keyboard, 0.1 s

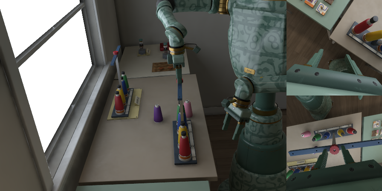R 96 594 1315, 0 100 -1, -1 -1 -100, 43. L 275 761 1105, -32 94 -11, -30 1 95, 70. Base. Camera 936, -5 45 89, 99 11 0

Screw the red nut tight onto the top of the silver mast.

R> d2 r12 w3 q1
